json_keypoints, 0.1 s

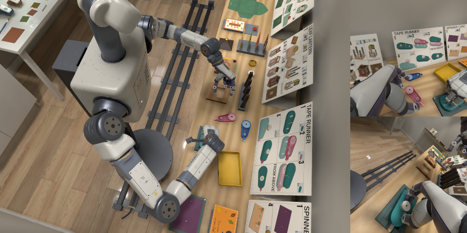R 411 -15 850, 0 -1 -100, -9 100 -1, 34, tips 15 22 124, 24 72 125, 6 72 125, -10 40 62, -22 40 57. L 457 187 999, -1 -56 -83, -100 7 -3, 43, tips 15 -7 124, 15 -86 126, 6 -44 75, -10 -40 66, -21 -39 60. Base. Camera 344 -465 1942, -9 44 -89, 98 19 0
{"right": {"points": [411.1, -14.0, 970.4, 413.1, -42.5, 850.7, 408.3, 11.7, 850.1], "thumb": [14.8, 22.2, 123.9], "index": [23.8, 71.6, 124.9], "middle": [6.3, 71.6, 124.8], "ring": [-9.9, 40.1, 62.5], "little": [-21.6, 39.6, 57.4]}, "left": {"points": [458.9, 254.4, 1098.2, 425.9, 189.0, 998.1, 488.5, 184.6, 1000.0], "thumb": [15.3, -7.0, 124.3], "index": [15.3, -86.1, 125.6], "middle": [6.1, -43.5, 74.6], "ring": [-9.6, -40.0, 65.9], "little": [-21.2, -38.8, 59.9]}, "base": [0.0, 0.0, 0.000]}

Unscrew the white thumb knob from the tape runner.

{"right": {"points": [410.2, -14.8, 970.4, 399.9, -40.7, 850.5, 419.6, 10.6, 850.3], "thumb": [14.9, 22.3, 123.9], "index": [23.7, 71.9, 124.8], "middle": [6.3, 71.7, 124.8], "ring": [-10.0, 40.5, 64.8], "little": [-21.6, 39.6, 59.5]}, "left": {"points": [458.8, 254.5, 1098.1, 425.8, 189.1, 998.0, 488.4, 184.7, 999.9], "thumb": [15.3, -7.1, 124.3], "index": [15.5, -86.5, 124.9], "middle": [6.1, -44.2, 74.2], "ring": [-9.5, -40.1, 66.2], "little": [-21.0, -38.8, 60.0]}, "base": [0.0, 0.1, 0.000]}
